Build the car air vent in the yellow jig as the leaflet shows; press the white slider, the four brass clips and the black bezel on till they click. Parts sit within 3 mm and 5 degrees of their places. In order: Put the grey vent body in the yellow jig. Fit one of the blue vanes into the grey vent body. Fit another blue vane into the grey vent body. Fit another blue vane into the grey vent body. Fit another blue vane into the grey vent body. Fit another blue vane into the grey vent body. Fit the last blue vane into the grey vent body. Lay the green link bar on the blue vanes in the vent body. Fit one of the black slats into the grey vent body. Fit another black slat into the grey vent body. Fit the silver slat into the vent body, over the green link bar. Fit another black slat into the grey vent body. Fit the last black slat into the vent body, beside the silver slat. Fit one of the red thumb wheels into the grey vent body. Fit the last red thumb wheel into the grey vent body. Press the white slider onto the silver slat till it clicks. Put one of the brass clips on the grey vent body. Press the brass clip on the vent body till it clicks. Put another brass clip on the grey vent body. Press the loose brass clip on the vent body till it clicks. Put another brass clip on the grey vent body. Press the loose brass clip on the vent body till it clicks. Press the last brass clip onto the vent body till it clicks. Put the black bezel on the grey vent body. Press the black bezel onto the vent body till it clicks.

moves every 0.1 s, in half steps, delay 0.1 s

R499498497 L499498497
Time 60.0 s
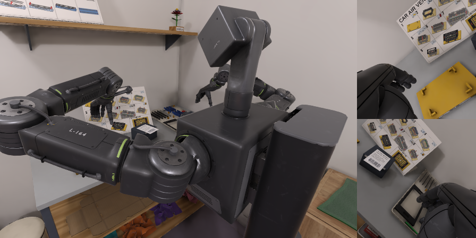C524 R536579482500600500430500572080t513490603i518589604m503589605r489590602l476588586e621563451 L426579419500600500570500429081t513510603i518411604m503410605r489410602l476412586e420544330

E492499
E470498
E439496
R502498496 E406493
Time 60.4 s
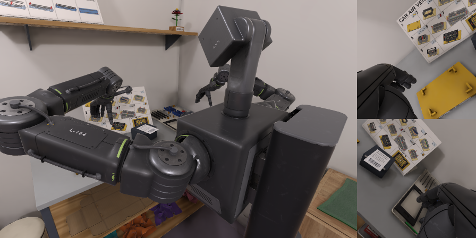C524 R535579482500600500430500571080t513490603i518589604m503589605r489590602l476588586e621563451 L426579420500600500570500429081t513510603i518411604m503410605r489410602l476412586e420544330

L502500496 E378491
E361490
E355490
E361490
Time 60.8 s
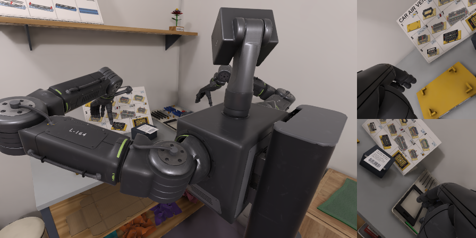C524 R536579482500600500430500571080t513490603i518589604m503589605r489590602l476588586e621563451 L426579419500600500570500429081t513510603i518411604m503410605r489410602l476412586e420544330

E378491
E406493
E441496
hold
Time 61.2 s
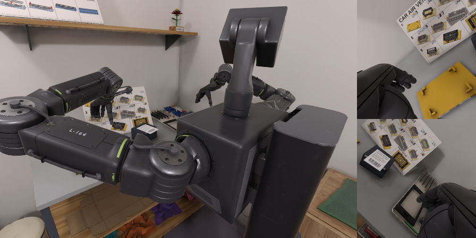C524 R536579482500600500430500571080t513490603i518589604m503589605r489590602l476588586e621563451 L426579419500600500570500429081t513510603i518411604m503410605r489410602l476412586e420544330

hold
hold
hold
hold
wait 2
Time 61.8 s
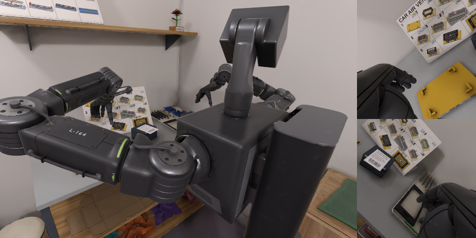C524 R536579482500600500430500571080t513490603i518589604m503589605r489590602l476588586e621563451 L426579419500600500570500429081t513510603i518411604m503410605r489410602l476412586e420544330

R498506484495496504500
R494520450481488514500
R492536403459480529500e525568470
R498538361444474542500e542590442
R509528348439476549500e552592421
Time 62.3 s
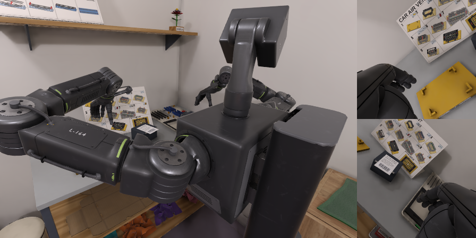C524 R534584471491599486425502566080t513490603i518589604m503590605r489590602l476588586e625572447 L426579419500600500570500429081t513510603i518411604m503410605r489410602l476412586e420544330

R517510367447484543500e549576418
R516500410462492530500e534546438 L500498497
R509496451
hold
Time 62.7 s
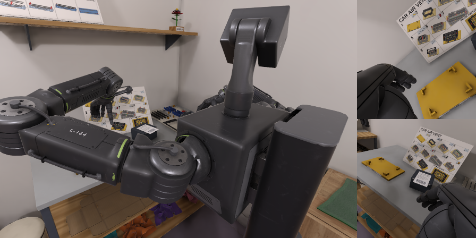C524 R536586451473588460419501558080t513490603i518589604m503590605r489590602l476588586e631582437 L426579419500600500570500429081t513510603i518411604m503410605r489410602l476412586e420544330

hold
hold
hold
hold
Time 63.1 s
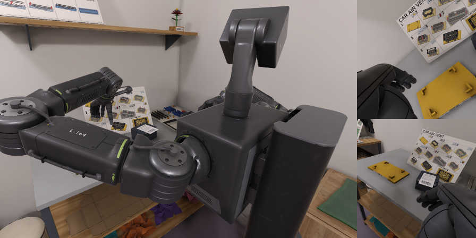C524 R536585449471585456418502558080t513490603i518589604m503590605r489590602l476588586e632583435 L426579420500600500570500429081t513510603i518411604m503410605r489410602l476412586e420544330

hold
hold
R500498497
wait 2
E503500
E516501
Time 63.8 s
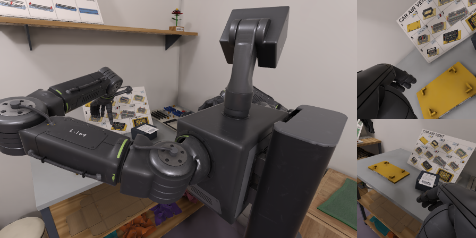C524 R536585449471585456418502558080t513490603i518589604m503590605r489590602l476588586e632583435 L426579419500600500570500429081t513510603i518411604m503410605r489410602l476412586e420544330

E537503
E562505
E588507
E612508
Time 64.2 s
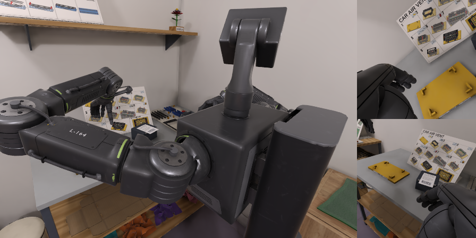C524 R536585449471585456418502558080t513490603i518589604m503590605r489590602l476588586e632583435 L426579419500600500570500429081t513510603i518411604m503410605r489410602l476412586e420544330

R500498496 E633510
E651511
E664512
E672513
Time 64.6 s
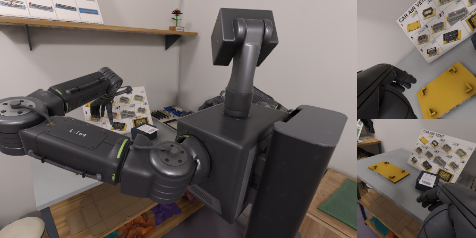C524 R536585449471585456418502558080t513490603i518589604m503590605r489590602l476588586e632583435 L426579420500600500570500429081t513510603i518411604m503410605r489410602l476412586e420544330

E675513
E673513
E666513
E654512
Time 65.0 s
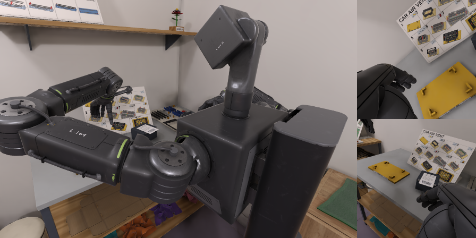C524 R536585449471585456418502558080t513490603i518589604m503590605r489590602l476588586e632583435 L426579419500600500570500429081t513510603i518411604m503410605r489410602l476412586e420544330

E638511
E618509
E594507
E568505
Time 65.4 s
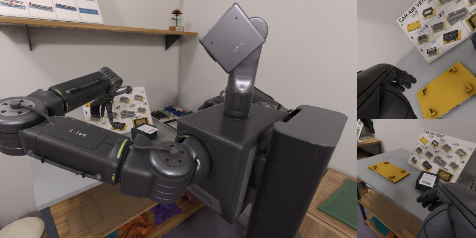C524 R536585449471585456418502558080t513490603i518589604m503590605r489590602l476588586e632583435 L426579419500600500570500429081t513510603i518411604m503410605r489410602l476412586e420544330

E540503
hold
hold
hold
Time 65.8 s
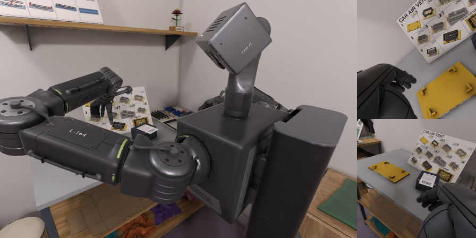C524 R536585449471585456418502558080t513490603i518589604m503590605r489590602l476588586e632583435 L426579419500600500570500429081t513510603i518411604m503410605r489410602l476412586e420544330

hold
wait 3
R500492498e500490502 L500490498e500492500
R500476498e498476502 L500476498e500476500
R500456498e498460502 L500456498e500460500
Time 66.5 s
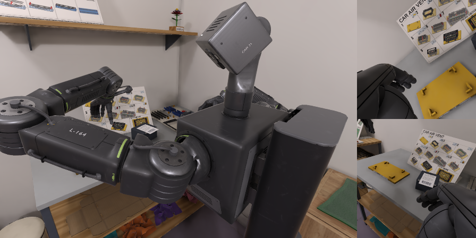C524 R536585449471585456418502558080t513490603i518589604m503590605r489590602l476588586e632582435 L426578420500600500570500429081t513510603i518411604m503410605r489410602l476412586e420544330

R500440496e498446504 L500440496e500446502
R500434496e497440506 L500434496e500442502
R500436496e500438504 L500436496e500442500
R500442498e500442502 L500442498e500444502
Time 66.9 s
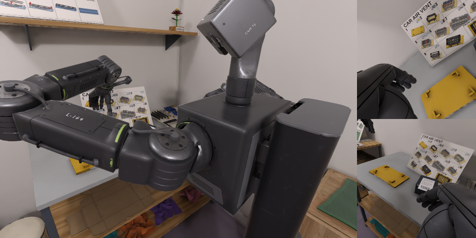C524 R536574449471585456418502558080t513490603i518589604m503590605r489590602l476588586e631572436 L426567419500600500570500429081t513510603i518411604m503410605r489410602l476412586e421534330

R500446498e500444500 L500446498e500446502
R500456498e502448496 L500458498e500450500
Re502464496 L502474496
hold
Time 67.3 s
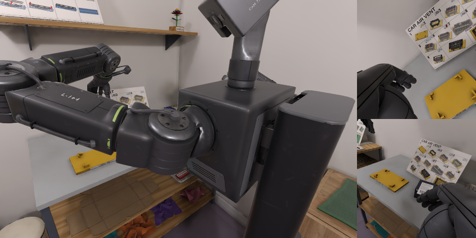C524 R536566449471585456418502558080t513490603i518589604m503590605r489590602l476588586e631565435 L426560420500600500570500429081t513510603i518411604m503410605r489410602l476412586e421527330

hold
hold
hold
B503499495
R502496496 L500498498 B508498486
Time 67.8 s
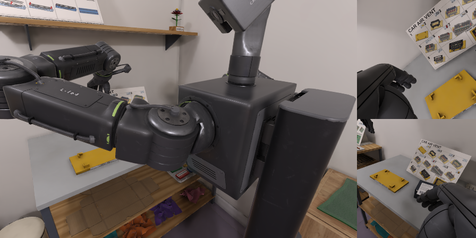C524 R536566449471585457419502558080t513490603i518589604m503590605r489590602l476588586e632563435 L426560420500600500570500428081t513510603i518411604m503410605r489410602l476412586e420525331

B513497476
B519495466
R500500502 B524493456
B529491448
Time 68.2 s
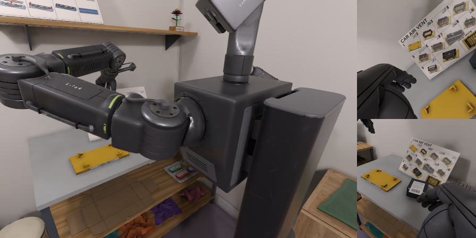C524 R541565455468585459424502564080t513490603i518589604m503590605r489590602l476588586e635563434 L429560435500600500564500423081t513510603i518411604m503410605r489410602l476412586e417525343

L502498500 B533489440
B536488434
B539487429
B541487425
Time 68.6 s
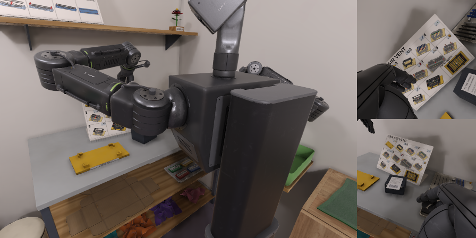C524 R556566468460585466437502578080t513490603i518589604m503590605r489590602l476588586e643563430 L442560470500600500548500412081t513510603i518411604m503410605r489410602l476412586e413525379

B543486422
B543486421
B543486421
B542486423
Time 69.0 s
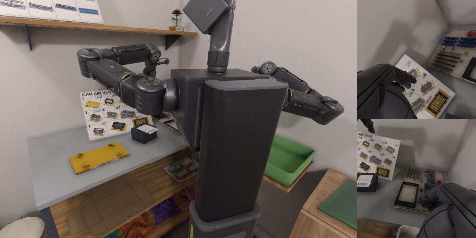C524 R577566480453585476457502590080t513490603i518589604m503590605r489590602l476588586e653563422 L467560509500600500526500403081t513510603i518411604m503410605r489410602l476412586e417525427

B540486427
B537487432
B534489437
B530491444
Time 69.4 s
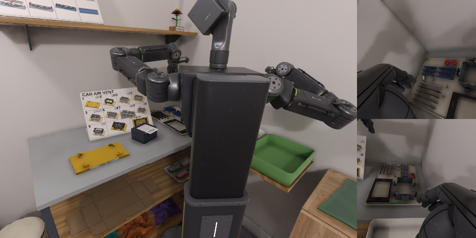C524 R599566486449585487478502597080t513490603i518589604m503590605r489590602l476588586e660563413 L498560538500600500504500400081t513510603i518411604m503410605r489410602l476412586e431525470

B526492453
B521494462
B516496471
B510497482
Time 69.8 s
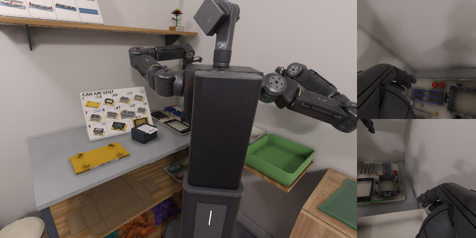C524 R614566488448585494492502600080t513490603i518589604m503590605r489590602l476588586e664563405 L521560553500600500490500401081t513510603i518411604m503410605r489410602l476412586e448525500

B504499492
hold
hold
hold
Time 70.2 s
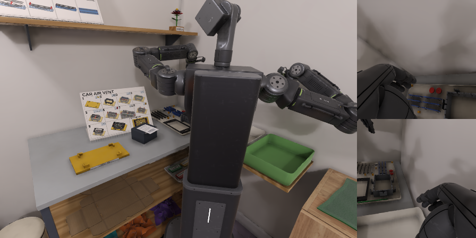C524 R615566487448585495494502600080t513490603i518589604m503590605r489590602l476588586e664563404 L523559554500600500488500401081t513510603i518411604m503410605r489410602l476412586e450525502

hold
hold
hold
hold
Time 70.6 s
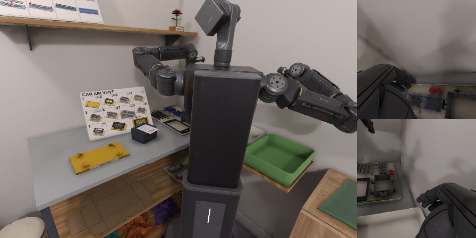C524 R615566488448585495494502600080t513490603i518589604m503590605r489590602l476588586e664563404 L523560555500600500488500401081t513510603i518411604m503410605r489410602l476412586e450525502

hold
B499501504
B497502509
B497502509
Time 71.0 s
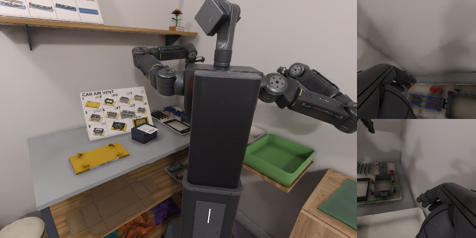C524 R614566488448585495493502600080t513490603i518589604m503590605r489590602l476588586e664563404 L522560554500600500489500401081t513510603i518411604m503410605r489410602l476412586e449525502

hold
hold
hold
hold
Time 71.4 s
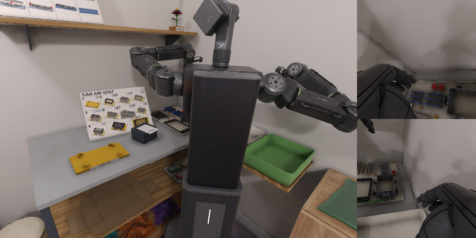C524 R612566488448585494492502600080t513490603i518589604m503590605r489590602l476588586e663563406 L519559553500600500490500400081t513510603i518411604m503410605r489410602l476412586e447525500

L503506500500506500500
L511520509496518501500e508524512
L526546522493534501500e519550523
L540576536491552503500e525578529
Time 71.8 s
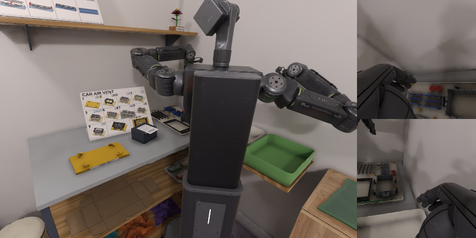C524 R613566488448585494492502600080t513490603i518589604m503590605r489590602l476588586e663563406 L521563555499600498482498402081t513510603i518411604m503410605r489410602l476412586e449528501

L550606546493566501500e532606530
L548632551496572498500e539630526
L541652549500572494500e539646515
L529662542504566493500e534642501
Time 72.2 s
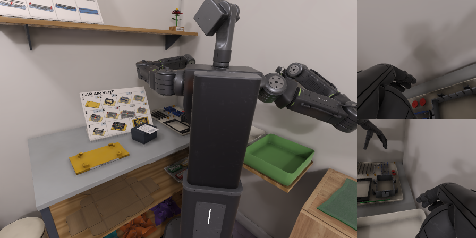C524 R613566488448585494492502600080t513490603i518589604m503590605r489590602l476588586e663563406 L530583563497600494445494417081t513510603i518411604m503410605r489410602l476412586e455547506

L518660530509556492500e530636488
L508638520510542493500e524612482
L501602510509528495500e517578483
L498558504e509544489
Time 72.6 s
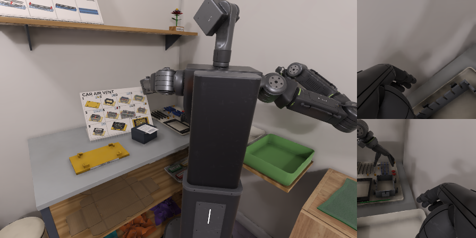C524 R613566488448585494492502600080t513490603i518589604m503590605r489590602l476588586e663563406 L532604568499600498425498434081t513510603i518411604m503410605r489410602l476412586e459563505

hold
hold
hold
hold
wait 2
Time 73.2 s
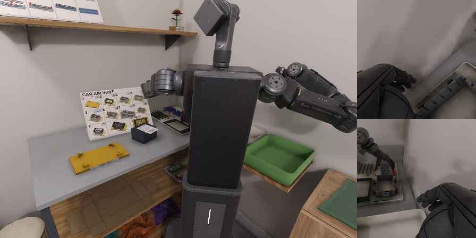C524 R613566488448585494492502600080t513490603i518589604m503590605r489590602l476588586e663563406 L532610568500600500423500437081t513510603i518411604m503410605r489410602l476412586e460569503

L496498496
hold
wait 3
Lt500502499i500498499
Lt500507497i500491496m500495498r500498499l500499500
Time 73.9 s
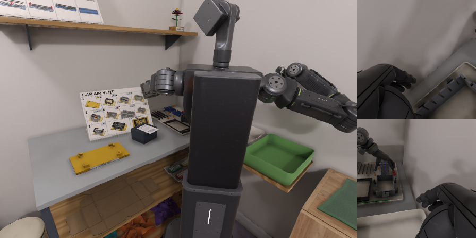C524 R613566488448585494492502600080t513490603i518589604m503590605r489590602l476588586e663563406 L532610568500600500423500437081t513510603i518411604m503410605r489410602l476412586e459569503

Lt498514493i500486492m500487493r500492496l499495497
Lt499516489i500482488m500485490r500484490l499489491
Lt499514490i500486489m500485489r500483488l499486488
Lt499508492m500490491l498487487
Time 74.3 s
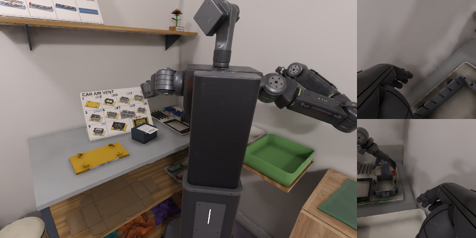C524 R613566488448585494492502600080t513490603i518589604m503590605r489590602l476588586e663563406 L532610568500600500423500437081t512525595i518398598m503398598r489399596l476406582e459569503

Li500494494m500494495r500493494
Li500498497
Lt502501499r500499499
L497512497
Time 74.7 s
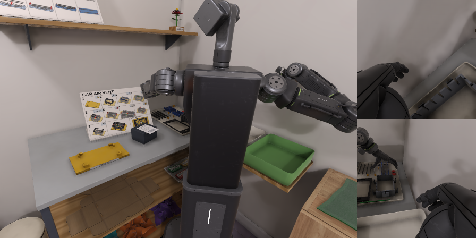C524 R613566488448585494492502600080t513490603i518589604m503590605r489590602l476588586e663563406 L532610568500600500423500437081t511531590i518390590m503390591r489389588l475397573e459569503

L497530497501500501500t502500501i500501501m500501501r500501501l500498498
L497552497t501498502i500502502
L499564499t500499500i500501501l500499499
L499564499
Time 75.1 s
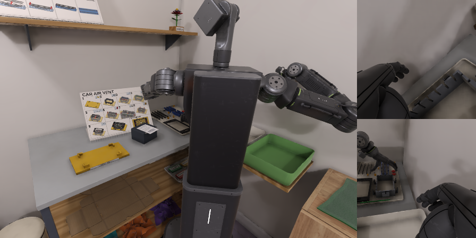C524 R613566488448585494492502600080t513490603i518589604m503590605r489590602l476588586e663563406 L532615568500600500423500437081t513530591i518392591m503391592r489390589l474396571e460571503

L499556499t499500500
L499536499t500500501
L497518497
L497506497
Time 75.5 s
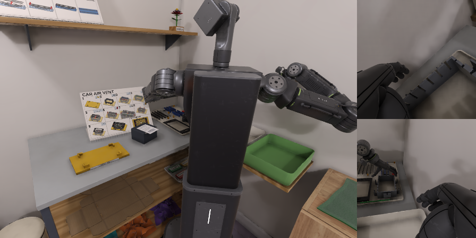C524 R613566488448585494492502600080t513490603i518589604m503590605r489590602l476588586e663563406 L532624568500600500423500437081t512530591i518392591m503391592r489390589l475396571e461575501

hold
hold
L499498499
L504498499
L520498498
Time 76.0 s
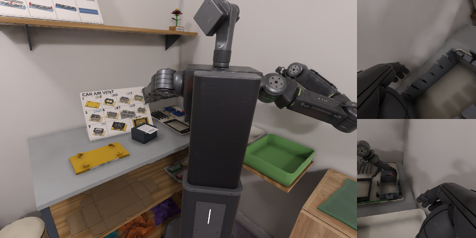C524 R613566488448585494492502600080t513490603i518589604m503590605r489590602l476588586e663563406 L532625568500600500423500437081t513530591i518392591m503391592r489390589l475396571e461575501

L533498497
L540498495
L535498497
L523498498
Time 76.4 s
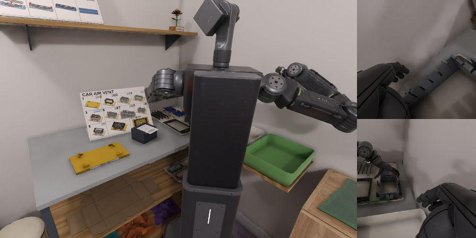C524 R613566488448585494492502600080t513490603i518589604m503590605r489590602l476588586e663563406 L537625568500600500423500437081t513530591i518392591m503391592r489390589l474396571e464576502

hold
hold
hold
L500514497
L500530497
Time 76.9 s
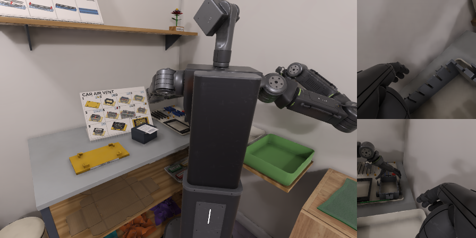C524 R613566488448585494492502600080t513490603i518589604m503590605r489590602l476588586e663563406 L539625568499600500423500437081t513530591i518392591m503391592r489390589l474396571e467576503

L500540497
L499540499
L497538497
L497534497
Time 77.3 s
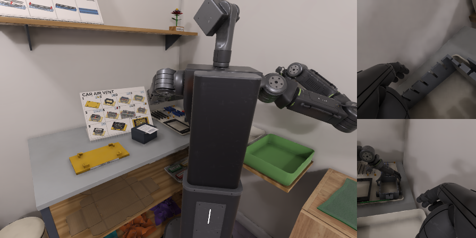C524 R613566488448585494492502600080t513490603i518589604m503590605r489590602l476588586e663563406 L540630568500600500423500437081t513530591i518392591m503391592r489390589l474396571e468578502

L497524497
hold
hold
hold
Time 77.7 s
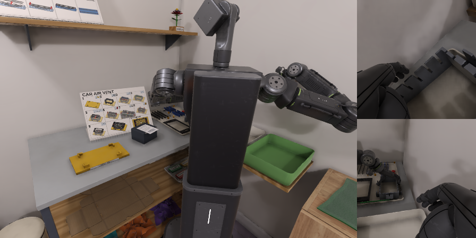C524 R613566488448585494492502600080t513490603i518589604m503590605r489590602l476588586e663563406 L540635568500600500423500437081t513530591i518392591m503391592r489390589l474396571e469580501

L499498499t500498502i500503503m500503503r500503502l501503503
Lt500492506i500509507m500508507r500509507l502507508
Lt500489508i500510507m500509507r500509507
Lt500492504i500505502m500502500l501504504
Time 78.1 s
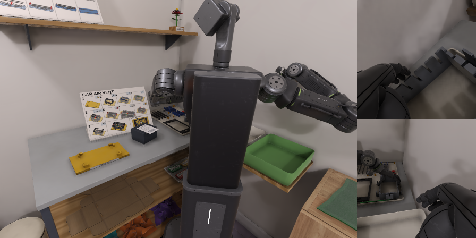C524 R613566488448585494492502600080t513490603i518589604m503590605r489590602l476588586e663563406 L540635568500600500423500437081t513526595i518397596m503395597r489395593l476400576e469580501

Lt500492504i500504501m500501499r500503502l500502502
Lt500497501i500500499m500498498
Lt500497502i500502501m500501500r500502501l500502502
hold
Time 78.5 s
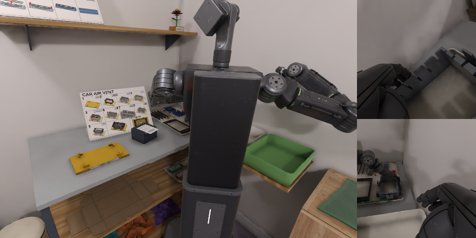C524 R613566488448585494492502600080t513490603i518589604m503590605r489590602l476588586e663563406 L540635568499600500423500437081t513522597i518399596m503397596r489399596l476403579e469580501

Lt499496502i500504502m500502501r500503502
Lt499494503i500504503r500502501l500502501
Lt499493503i500505503m500502502
Lt500491504i500506503m500502502r500502501l500501501
Lt500490504i500507503m500503502l500501501
L499490499t500489505i500508504m500503502r500503501
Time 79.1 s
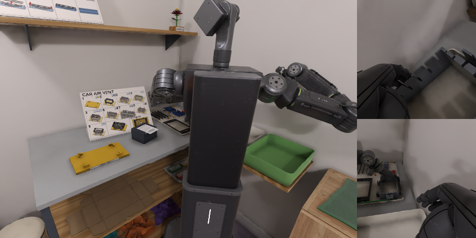C524 R613566488448585494492502600080t513490603i518589604m503590605r489590602l476588586e663563406 L540635568500600500423500437081t513521597i518400598m503400598r489400597l476406581e469580501

L499472499t500488505i500509504m500504501
L499456499t499486505i500510504m500504501r500504501l500501501
L499448499t499484505i500511504m500504501r500503501l500501501e490474510
L497456497t499483506
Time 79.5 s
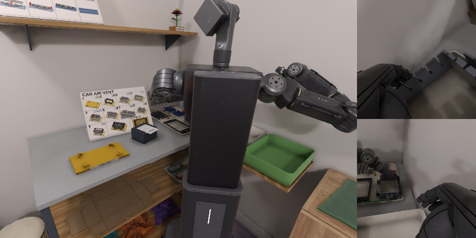C524 R613566488448585494492502600080t513490603i518589604m503590605r489590602l476588586e663563406 L540632568500600500423500437081t513521598i518401598m503401599r489401597l476407582e468579502

L497470497
Lt499482506i500513505m500505502
L499494499t500480506m500506502
hold
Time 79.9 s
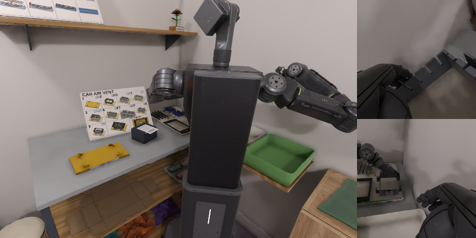C524 R613566488448585494492502600080t513490603i518589604m503590605r489590602l476588586e663563406 L540626568499600500423500437081t512520598i518402598m503401599r489401597l477408583e467576503

Lt500478507i499514505
L497494497t500477506i499515505r501504502
L486480491500496500500t500476507m500507502
L471462484501490499500t500475507i499516505
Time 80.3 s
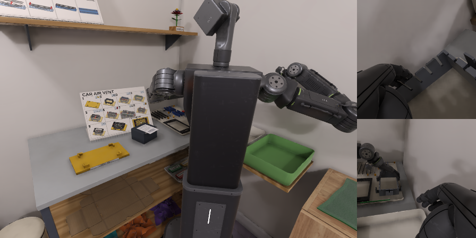C524 R613566488448585494492502600080t513490603i518589604m503590605r489590602l476588586e663563406 L540626568500600500423500437081t513520598i518402599m503401600r490401597l477408583e467576503

L441450467501480499500t500474507r500505502
L416444453503470500500t500475507
L398446437503464500500
L393450425501462499500t500476506i500515505
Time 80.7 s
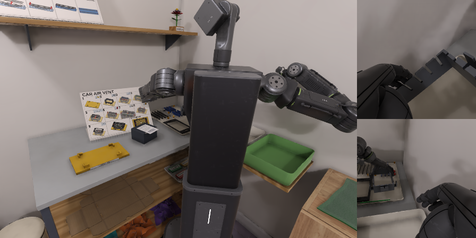C524 R613566488448585494492502600080t513490603i518589604m503590605r489590602l476588586e663563406 L530618562500600502431501427081t513520598i517402599m503402600r489401597l477408583e457574500

L395458415492466500500t499477506
L400466410479468501500m501506501
L405472403470472504500t498478506
L409478399466474505500
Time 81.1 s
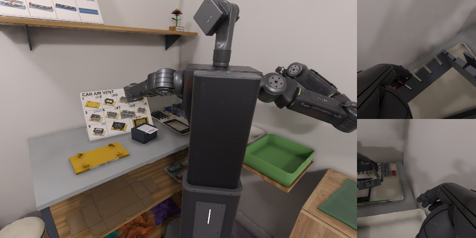C524 R613566488448585494492502600080t513490603i518589604m503590605r489590602l476588586e663563406 L511611546500600494449495414081t513520598i518402599m503401600r489401597l477408583e436570487

L411482395466476505500
L412482393466478505500e431450433
L409482393465476503500
L408480397465476503500
